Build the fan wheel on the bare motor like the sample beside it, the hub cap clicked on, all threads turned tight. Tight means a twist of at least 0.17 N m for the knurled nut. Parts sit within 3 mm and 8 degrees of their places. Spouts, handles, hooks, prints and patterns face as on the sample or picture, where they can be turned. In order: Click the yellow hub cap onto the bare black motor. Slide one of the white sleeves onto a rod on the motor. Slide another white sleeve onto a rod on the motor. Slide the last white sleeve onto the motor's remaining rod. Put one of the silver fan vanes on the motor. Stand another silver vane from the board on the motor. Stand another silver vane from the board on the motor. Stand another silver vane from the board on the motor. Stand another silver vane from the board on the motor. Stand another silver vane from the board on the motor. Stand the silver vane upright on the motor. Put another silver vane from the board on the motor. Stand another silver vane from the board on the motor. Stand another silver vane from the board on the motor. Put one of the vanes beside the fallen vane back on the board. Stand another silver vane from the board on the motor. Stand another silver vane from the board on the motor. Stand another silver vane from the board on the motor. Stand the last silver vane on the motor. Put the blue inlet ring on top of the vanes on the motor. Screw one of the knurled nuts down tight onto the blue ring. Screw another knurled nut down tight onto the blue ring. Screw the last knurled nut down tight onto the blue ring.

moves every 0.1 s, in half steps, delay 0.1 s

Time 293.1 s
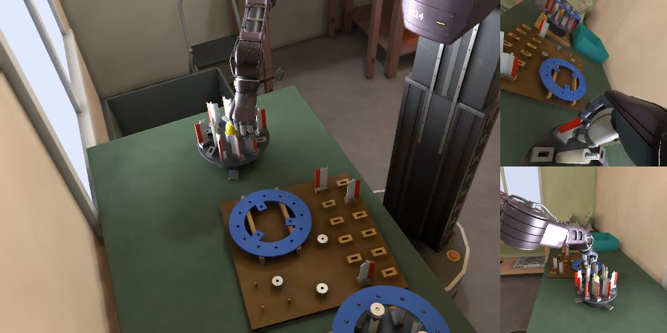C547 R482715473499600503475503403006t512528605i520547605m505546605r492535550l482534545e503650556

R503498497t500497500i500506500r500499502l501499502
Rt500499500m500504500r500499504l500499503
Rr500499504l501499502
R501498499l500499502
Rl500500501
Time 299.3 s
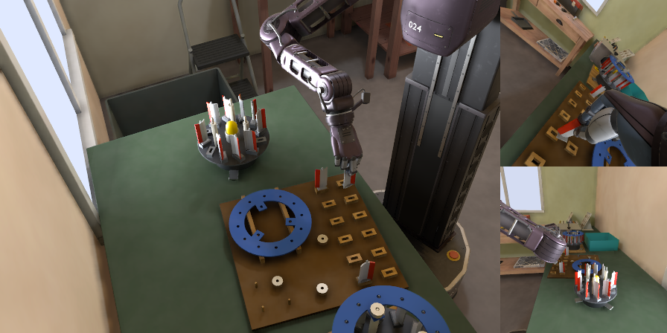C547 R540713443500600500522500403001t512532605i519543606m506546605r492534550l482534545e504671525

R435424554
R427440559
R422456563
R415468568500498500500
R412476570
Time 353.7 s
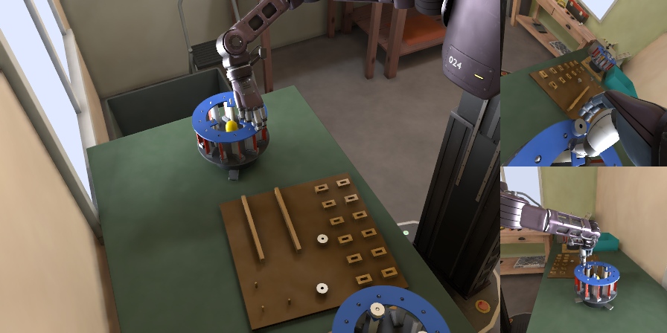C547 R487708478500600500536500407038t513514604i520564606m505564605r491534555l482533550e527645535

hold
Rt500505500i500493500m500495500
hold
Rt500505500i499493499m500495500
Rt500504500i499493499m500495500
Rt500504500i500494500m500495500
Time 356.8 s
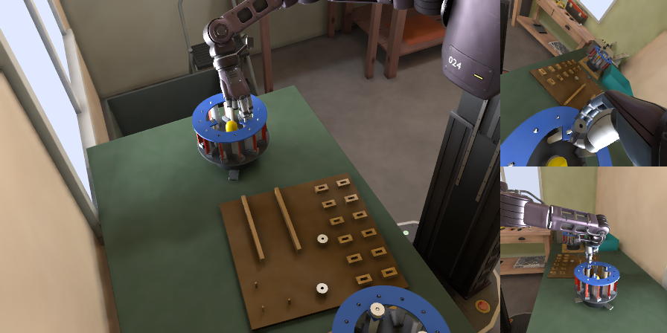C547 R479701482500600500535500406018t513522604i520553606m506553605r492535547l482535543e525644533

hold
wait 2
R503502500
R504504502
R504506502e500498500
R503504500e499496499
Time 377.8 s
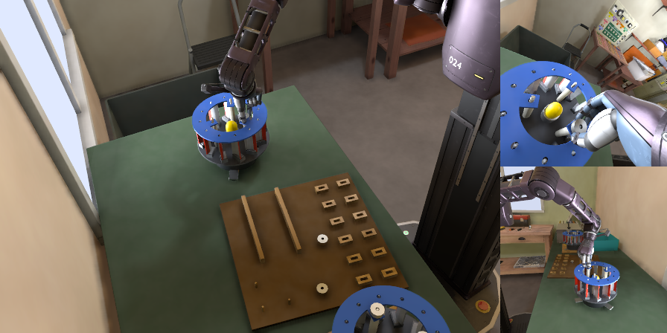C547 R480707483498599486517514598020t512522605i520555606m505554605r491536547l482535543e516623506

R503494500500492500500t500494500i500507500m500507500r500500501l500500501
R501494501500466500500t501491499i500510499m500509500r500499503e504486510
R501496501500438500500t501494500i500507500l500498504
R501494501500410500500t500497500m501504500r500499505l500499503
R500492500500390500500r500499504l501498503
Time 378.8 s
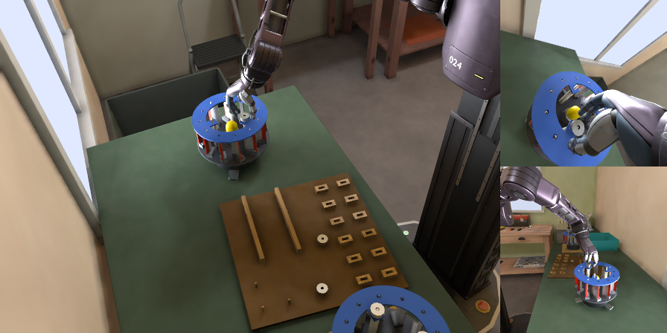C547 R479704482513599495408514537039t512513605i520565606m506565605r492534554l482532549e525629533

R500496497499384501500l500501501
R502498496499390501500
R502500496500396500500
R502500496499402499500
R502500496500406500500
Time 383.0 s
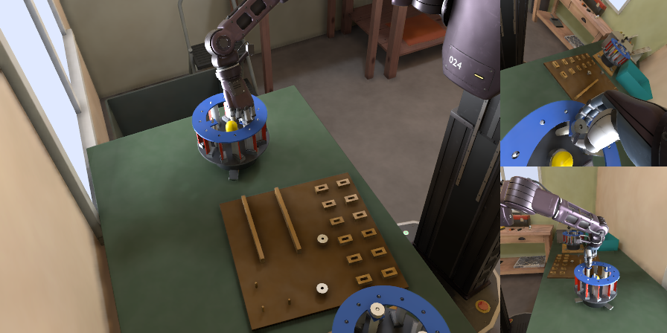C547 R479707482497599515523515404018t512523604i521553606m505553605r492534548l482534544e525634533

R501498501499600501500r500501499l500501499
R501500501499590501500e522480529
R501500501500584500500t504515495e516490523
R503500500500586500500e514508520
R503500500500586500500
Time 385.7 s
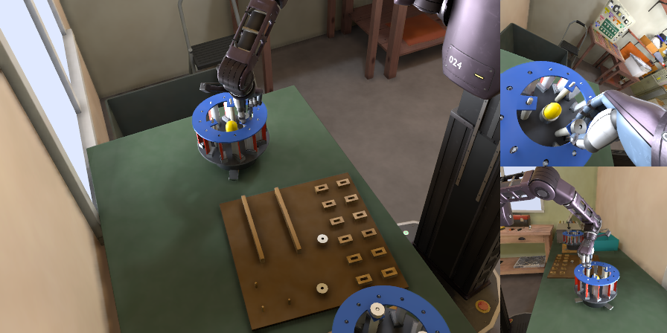C547 R480707483497599487522514597022t513520604i520555606m505554605r491536547l482535543e516623505

R503494500500466500500t500491500i500511499m500511500r500499503l500499503
R501494501500436500500t500495500i500508499e508478520
R500494503500408500500r500498505l501498504
R500492500500390500500r500500503l500500503e517486558
R500492497500382500500r500500503e522514584
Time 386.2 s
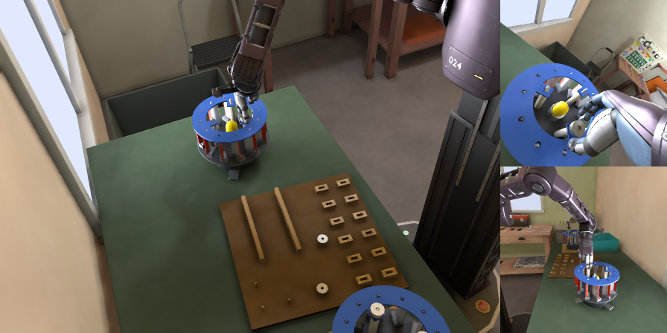C547 R479706483506599488461514591039t513513604i520565605m505565605r491534552l482533547e518620512

R500494494499380501500m501500500l500500501e530536601
R499494496499380501500i500499500r500500502l500500501e537552603
R500494497500382500500e545560599
R500496497500382500500l501500501
R500498497499384501500r500499501
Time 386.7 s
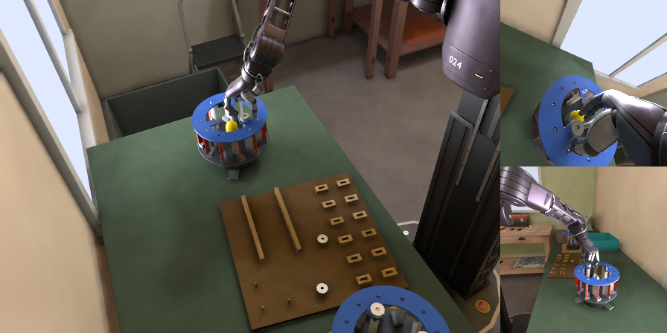C547 R479704483515599500401515508039t513513604i520564605m506565605r491535554l481534549e527631536

R502498496499388501500e530516543
R502498496500394500500l500499501
R502500496499400499500
R502500496497406500500
R504500496499406501500
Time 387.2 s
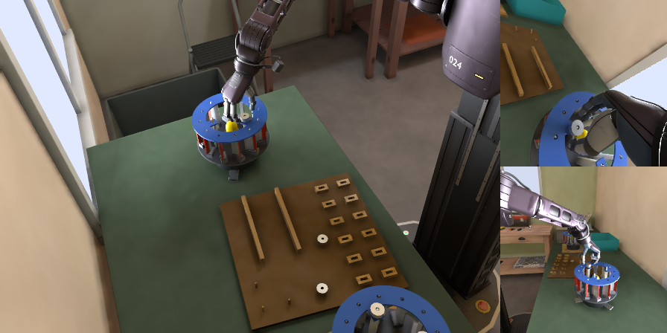C547 R479704482510599511435514425039t513513604i520564605m506565605r491534555l482533550e531633542

R504502496501402501500
R504504496500398500500
R506504497500392500500
R507506499500384500500
R507506499500378500500
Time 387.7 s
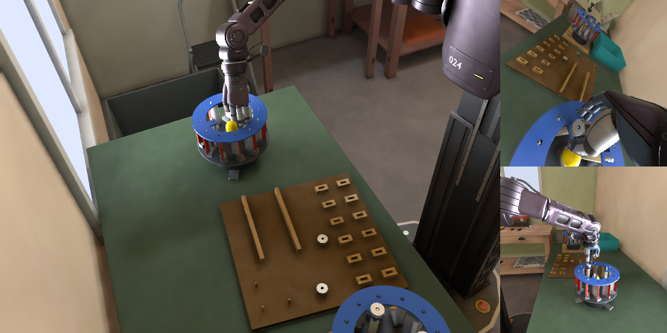C547 R480705482497599514521515403039t513513604i520564605m506565605r491534555l482533550e525637533

R507506499500380500500e463512427
R506506500500396500500e468494429
R503504500500418500500e470478431
R501500501500450500500
Re492490480
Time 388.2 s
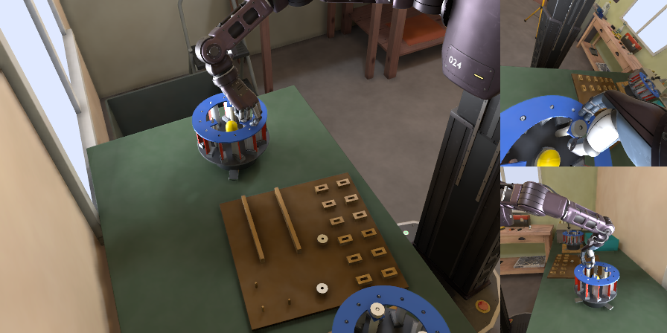C547 R480707482489599507585513449039t513513604i520564605m506565605r491534555l482533550e518636517

R503498503501496501500
hold
hold
Rt500505500i500496500m500495500
hold
Rt500505500i500496500m500495500
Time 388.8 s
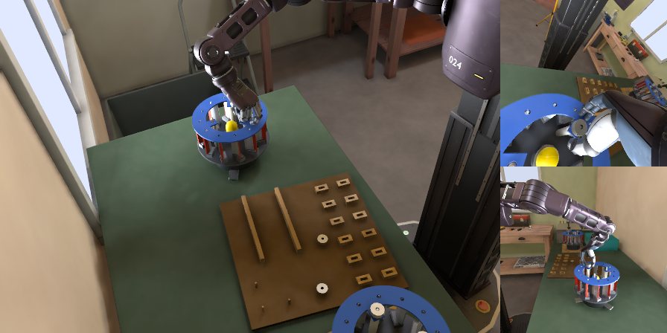C547 R480707482488599507586514450034t513516604i520562605m506562605r491534555l482533550e518635516

Rt500504500i500496500m500495500
Rt500504500i500496500m500495500
Rt500504500i500496500m500495500
Rt500504500i500496500m500495500
Rt500505500i500496500m500497500
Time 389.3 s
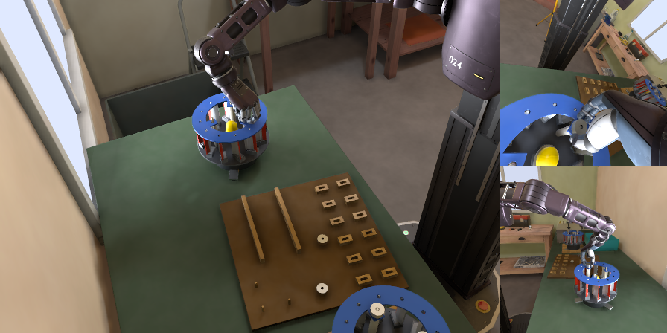C547 R480707482488599507586514450021t513522605i520555605m506555606r491534555l482533550e518635516

Rt500499500i500496500m499500500
Ri500498500
Rt500507498m500495498
Rt501513497i499496499m500493498r500500498l501500498
Rm500493498
Ri499495498r500500497
Rt500511497l501500498
Rt500512497m500493497r500500498
R503498497500514500500r500500498l501500498
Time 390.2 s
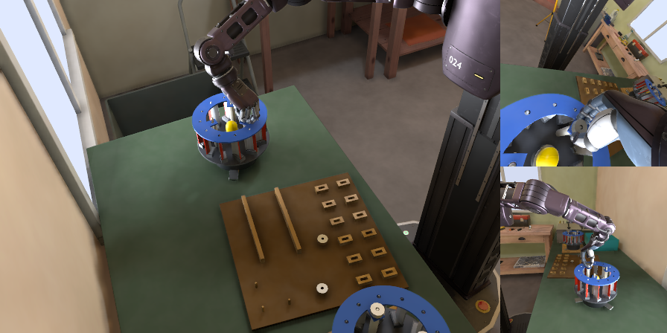C547 R480707482488599507586514450018t513523604i519553605m505554606r492534552l483533547e518635516

R503498497500540500500r500500498l500500498
R500498497500570500500t501513497r500500498
R500500497500596500500r500500498l500500498
R499500499500610503500t501513496m499493497r500501498l500501498
R500498500500618503500t501514496i500495499m499492497
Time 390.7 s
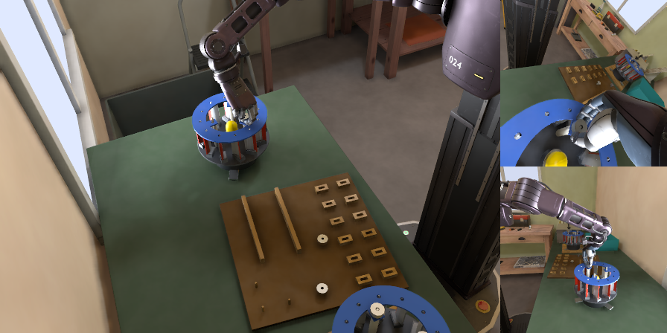C547 R480707482494599513546514412018t513523605i519553605m506554605r492533549l482533544e522634528

R499500501500614500500t501515495i500494498m499491497r500501499
R499500501499608499500i499493498r500501499l500501499
R500500500500598500500t501514496
R500500500499592501500r500501499e518496527
R500500500499588501500e516512523
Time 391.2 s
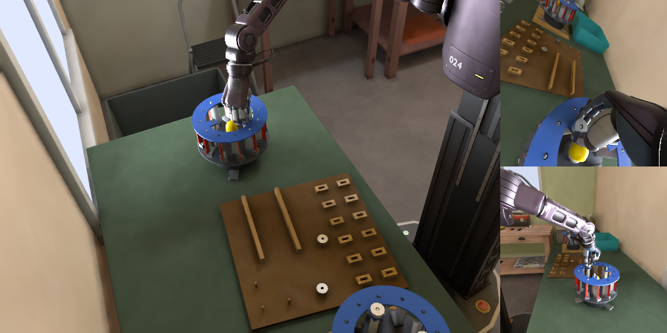C547 R480707482506599513455514412017t513524604i520553605m505554606r492535547l482534543e529631540

R501500501500590500500
R500500503501596499500
R501500504501606499500
R501500504501612501500
R501500504501618501500
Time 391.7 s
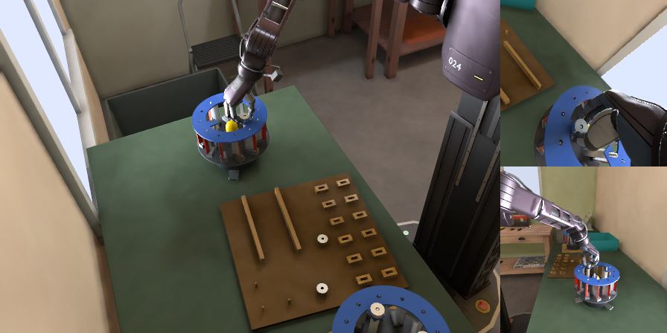C547 R479707482514599503404514476017t513524604i520553605m505554606r492535547l482534543e528633539

R504500504500620500500
R506500503500620500500
R506500503500620500500
R507500502501620499500
R507500502501620499500t499515495r499501500l500501500e464436402
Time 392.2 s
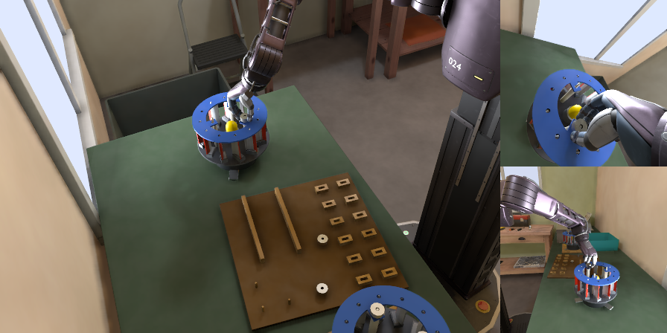C547 R479707483510599489433515573017t514524604i520553605m505554605r492535547l482534543e520632523

R507498502503618500500e472444405
R507498502501602501500e483468428
R507498502500580500500e490486449
R506498500499548501500
R506498500500518500500
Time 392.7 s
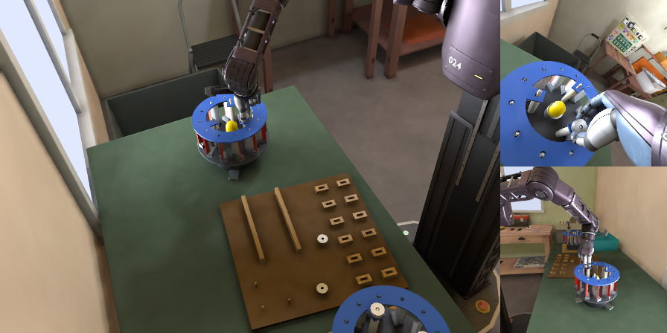C547 R480707483498599486513514598017t514523604i520553605m505553605r491536547l481535543e516624506

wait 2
Rt499513497i500496499m500494498
R506496500t499505499i500498500m500498499
Rt500499500i500501500m500501500
R504496499499494501500t500497500i499503500m500503500
R503494500499470501500t500496500i500505500m500505500e503488509
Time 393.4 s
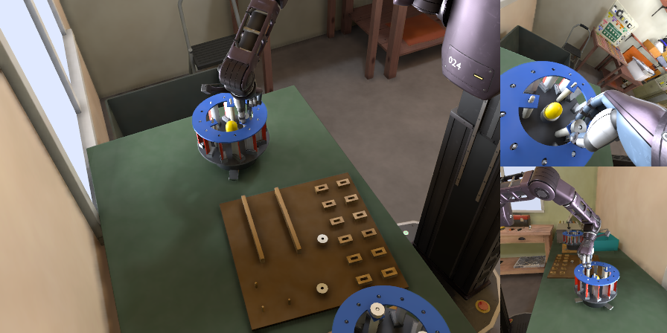C547 R480707483498599487517513598020t514521605i520554605m505554606r491536547l481535543e516624506

R501494501500442500500t499491500i500511500m500510500r500500502l500499501
R499492501500414500500i500509500r500498505l501498503
R497492500500394500500t499497500r500499503l501498505
R500494497499382499500r500499505l500499503e522508578
R502494496499382499500e529536597
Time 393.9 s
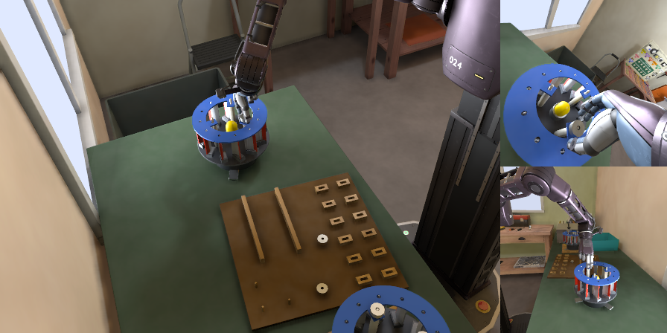C547 R479706483507599488451514586039t513513605i520565605m505564606r491535551l482533546e519621517

R500492497499384501500r501499503l500500501e537554603
R499492496499384501500r500500502l501500501e545556599
R499496496499384501500r500500501l501500501e545544582
R500498497500384500500r500500501l500500501
R503498494500388500500l500500501
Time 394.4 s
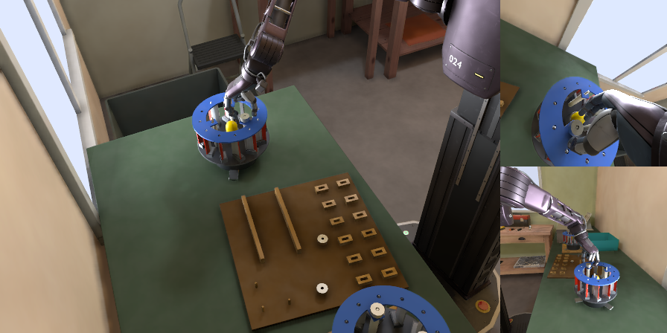C547 R479704483514599500401514500038t513514605i520565605m505564606r492534555l482533548e528632538

R503498494499394501500l500500501
R502500496499400501500l500500501
R503500497499406501500
R503500497500408500500
R504500496500404500500
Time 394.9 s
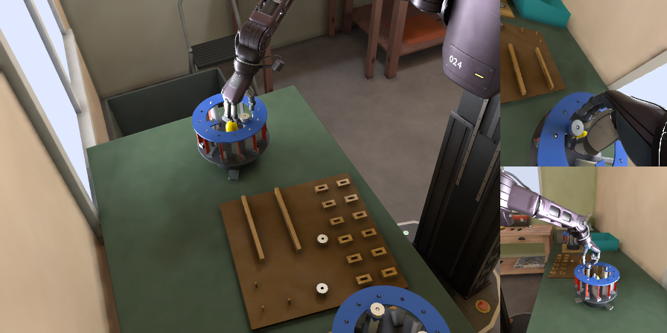C547 R479705482509599511439514422038t513514605i520565605m505564606r492534556l482533549e530633541

R506504494500402500500
R507506496500394500500l501500501e477530464
R506506497500386500500e470530451
R507506499500382500500
R506506500500380500500e459512426
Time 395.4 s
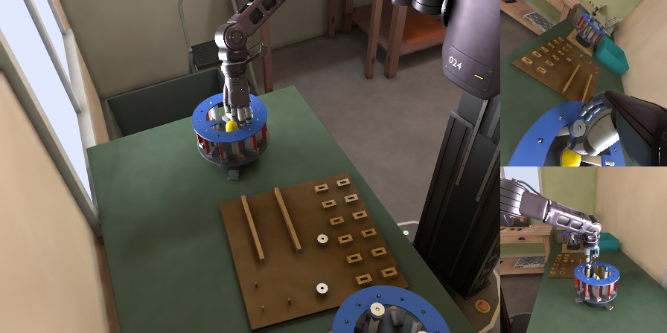C547 R480706482496599514526514404038t513514605i520565605m505564606r492534556l482533550e524639531

R506506500500394500500e463502427
R503502500500416500500e470486434
R503500500501446501500e481480454
R501498501501476501500
hold
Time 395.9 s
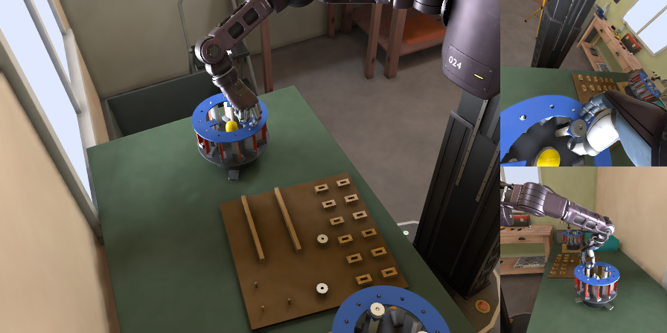C547 R480707482488599507584514447038t513514605i520565605m505564606r492534556l482533550e518637517

hold
hold
Rt500506500i500495500m500495500
hold
Rt500506500i500495500m500494500
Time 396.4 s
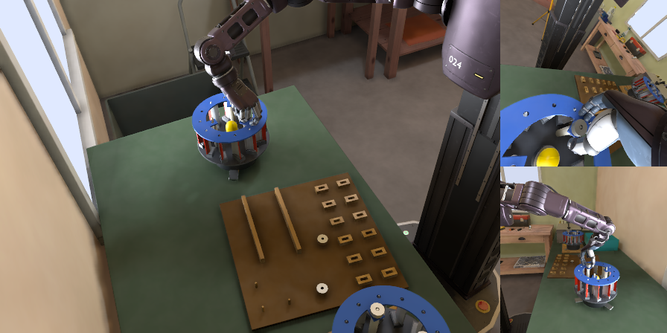C547 R480707482488599508584514447033t513517605i520562605m505562606r492534556l482533550e518637517

Rt500505500i500495500m500494500
Rt500505500i500496500m500494500
Rt500505500i500495500m500494500
Rt500500499i500495500m500494499
Ri500495500m500499499
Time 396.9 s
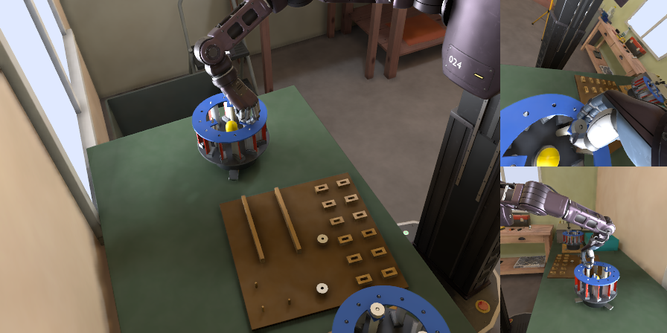C547 R480707482488599508584514447020t513522605i520555605m505554606r492534556l482533550e518637517

Rt500506499i500499500m500498499
Rt501513498i500498499m500496498r500500499l500500499
Rt501516497i499496499m500494498r500500497l500500498
Rt501513497
Rl501500498
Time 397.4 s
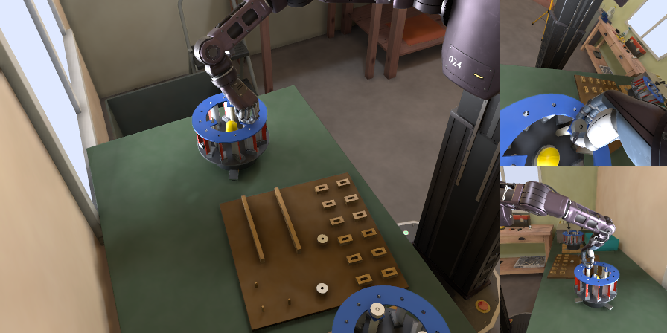C547 R480707482488599508584514447018t513523605i520554606m505554605r492534553l482533549e518637517

Ri499495498r500500498l501500498
R504500499500508500500r500500498
R504500499500534500500
R501498499500562500500m500494498r500500498l500500498
R501498499500590503500t502514496i499495499m500493498r500500498e523486558
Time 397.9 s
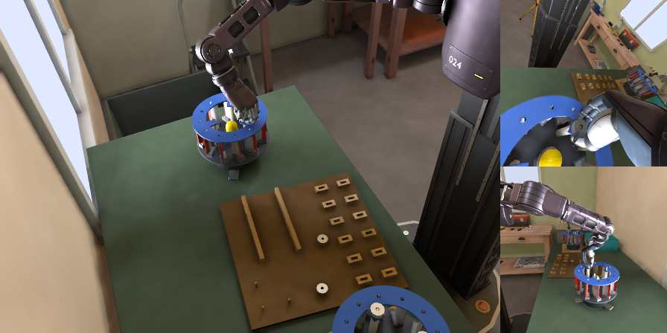C547 R480707482491599510570514430018t512523605i520554605m505553605r492534551l483533546e519637521

R501500499500608503500t502516495i499494498m500492497r500500498l500500498
R500500500500616500500i499493498r500500498
R500500500500616500500t503516495r500501498l500501499
R500498500499606501500l500501499
R501498501499596501500
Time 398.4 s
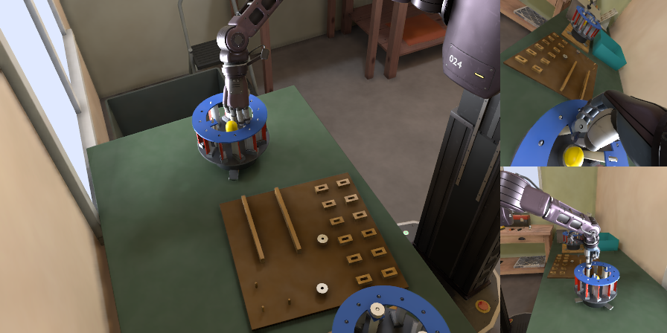C547 R479707482503599514481515403018t512524605i520554605m506554606r492534548l482534544e527632537

R501500501500590500500r499501499l500501499
R503500500500588500500e514502520
R503500500500586500500e512520519
R501500501501592501500
R503500503501602501500
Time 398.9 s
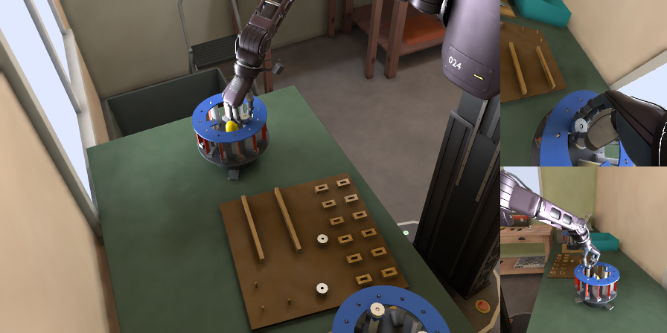C547 R479707482512599507417514447018t512524604i520555605m506554606r491535547l482535543e530633541

R503500503501608501500
R503500503503614500500
R503500503503618500500
R504500502503618500500
R504500502503618500500
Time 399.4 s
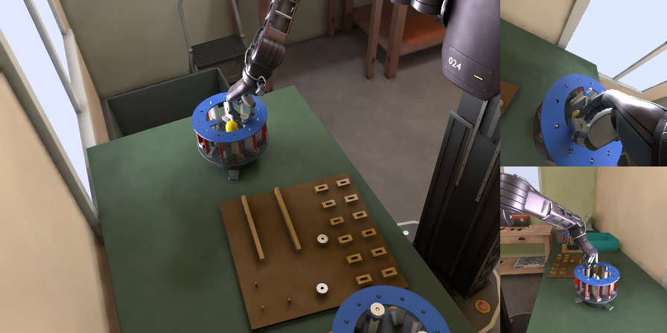C547 R480707483513599494410514542018t513524604i520555605m506554606r491535547l482535543e524635532

R504500502501618499500
R506500503500616500500e462438406
R506498503501618501500e469438405
R506498500503604500500t501514496m499492497r500501500e480464422
R506498500503586500500i499493498m499493497e489482442
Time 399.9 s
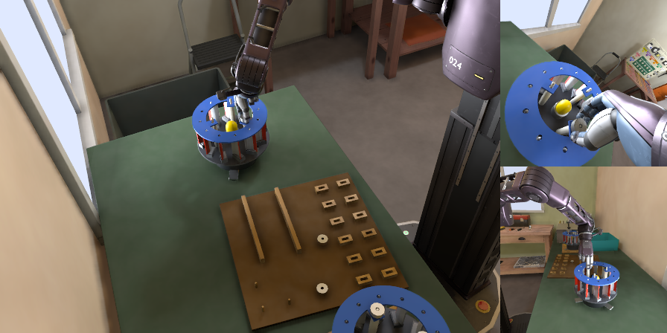C547 R480707483501599486489514598017t514524605i520554605m506553605r491535547l482535543e517625511

R504498502500552500500
R504498502500522500500t502515496
Rt503516495
hold
hold
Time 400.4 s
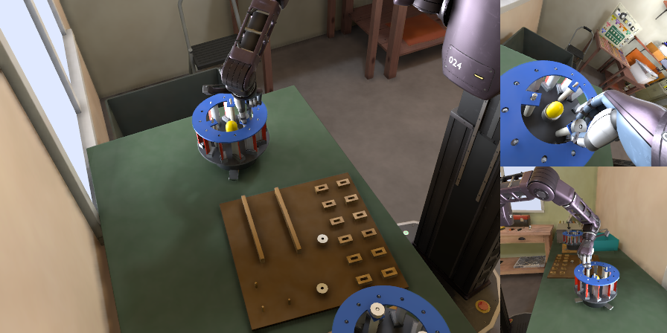C547 R480707483498599487513514598017t513523605i520554605m505553605r491536547l482535543e516624507

Rt502511498i499496499m500495499
R504496502t500503500i500499500m500499500
Rt500498500i500502500m500502500
R504496499500494500500t500497500i500504500m500504500
R503494500500470500500t500495499i500507500m500508500r500500501l500500501e504484507
R501494501500442500500t500492499i500509500m500510500
R499492501500414500500t500494499r500498505l500498504
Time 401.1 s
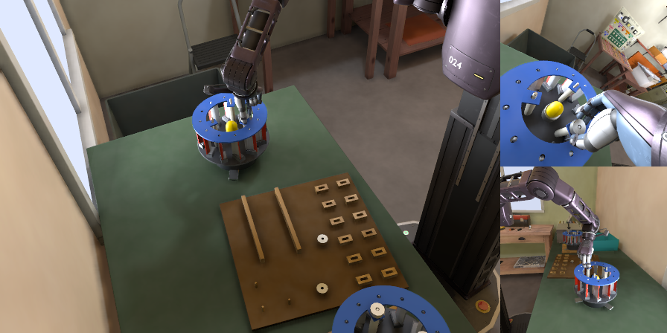C547 R480707483500599487499513599029t512518605i520559605m505559606r491536548l482535543e517622508

R499490499500394500500t500497500r500499503l500499503
R500490497499384499500r500498504l501498503e524508580
R502492496499382499500r500499503l501499503e532538600
R499494496499384501500t500501500l501499503e540556606
R499496496499382501500r500500502e545558596
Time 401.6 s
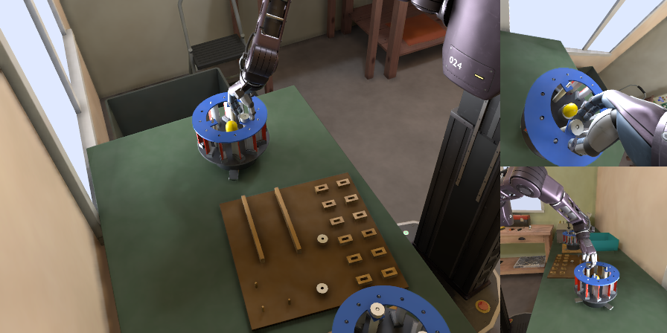C547 R480705483513599492418515555039t512513605i520564605m505564605r492533553l482532548e523627528

R500498497499382501500
R502500496499384501500r500500501
R503500494499390501500
R502500496499398501500
R502502496497404503500
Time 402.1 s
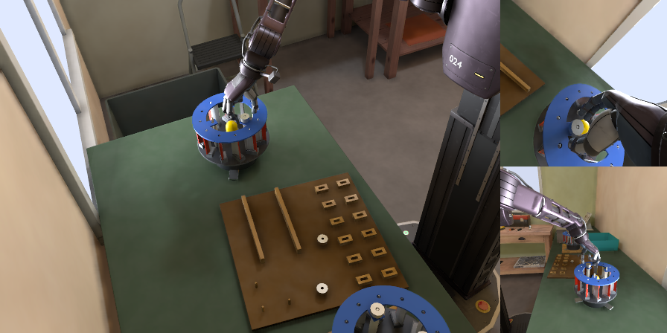C547 R480705482513599506410514458038t512514604i520564605m505565605r492533555l482532550e530632541

R503504497494410506500
R503506497493414507500
R504506499491414505500
R504508499490412504500
R504508499490414504500e490550481
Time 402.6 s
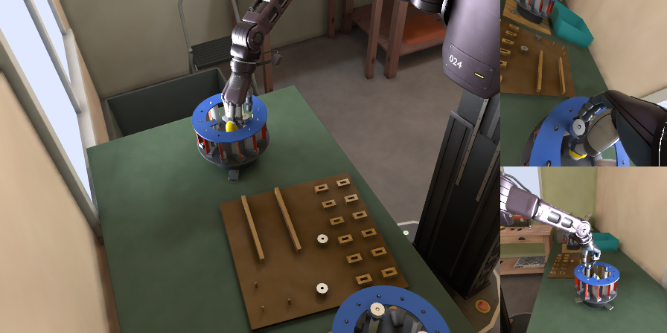C547 R480706482503600507466508406038t512514604i520564605m505565605r492533555l482532550e530635541

R504506499489418503500e488554476
R506506500490430501500
R503500497493458501500
hold
hold
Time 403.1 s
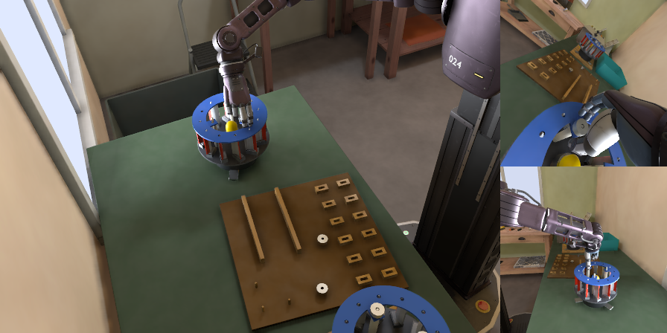C547 R480708482500600499521499402038t512514604i520564605m505565605r492533555l482532550e527643535

hold
hold
hold
R501500499
R500500500
hold
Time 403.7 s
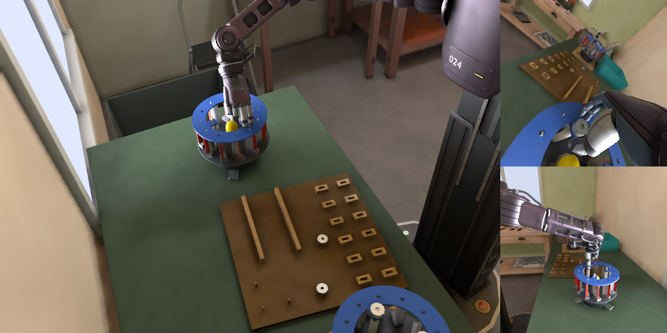C547 R480708482500600500521500402038t512514604i520564605m505565605r492533555l482532550e527644535

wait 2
Rt500505500i500496500m500495500
hold
Rt500505500i500495500m500495500
Rt500504500i500496500m500495500
Rt500504500i500496500m500495500
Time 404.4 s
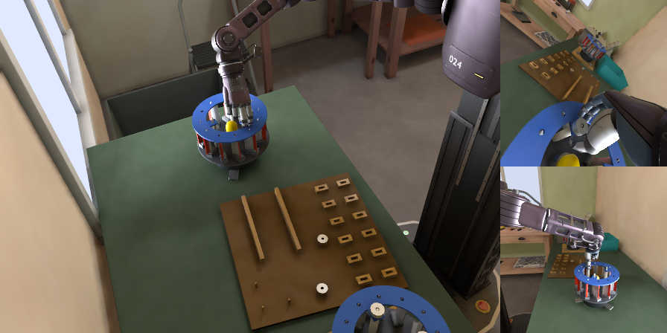C547 R479708482500600500521500402028t512519604i520560605m505559605r492533555l482532550e527644535

Rt500504500i500496500m500495500
Rt500504500i500496500m500495500
Rt500504500i500496500m500499500
Rt500499500i500495500
Rt500506498i500498499m500495498
Rt501515495i499495498m500491496r500501498l500501499
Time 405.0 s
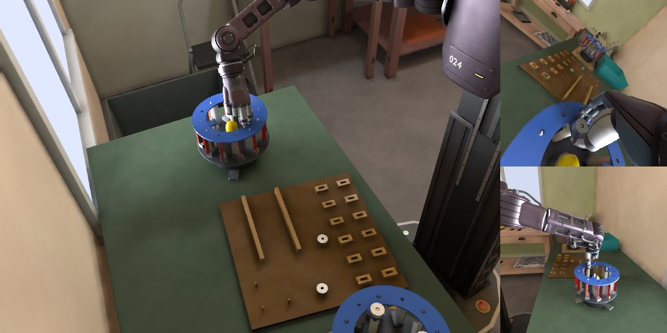C547 R479708482500600500521500402018t513523604i520554605m505554605r492534555l482533549e527644535

Rt502519494i498493497m500489496r500500497l501500498
Rl501500498
Ri499492498r500500498l501500498
R503498497500516500500m499489496r500500498l500500498
R501500499501544499500t502518494r500500498l500500498
R503500500501568499500
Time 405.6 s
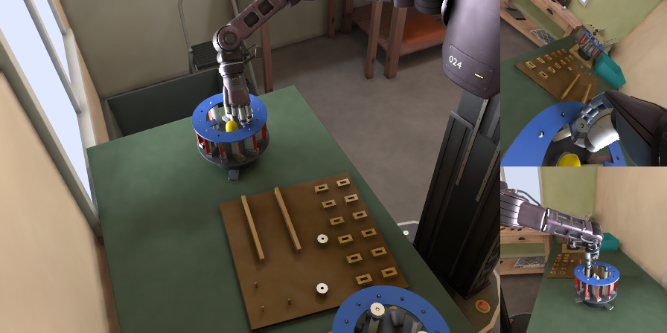C547 R479708482500600500507500400017t512524604i521553605m505553606r492534551l482533546e528643538

R503500500501576501500t503519494r500500498l500500498
R501500501501576501500t504521493i498491497m499489495r500500498
R501500501500576500500t505523491i498490496m499487494r500501498l500501498
R501500501500574500500t505523491i497489496
R501500499499572501500t506523491
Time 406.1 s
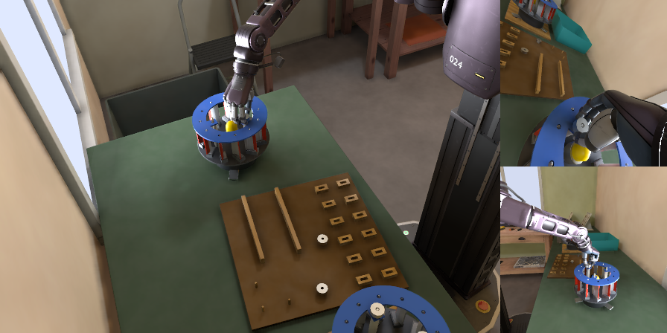C547 R480708483500600501444501417015t510526604i521553605m504553606r492534548l482533544e535639546

R500498500499562501500r500501499l500501499
R500498500499538501500e499492501
R500498500500516500500t510522491
hold
Rt511522491r499501499l500501500
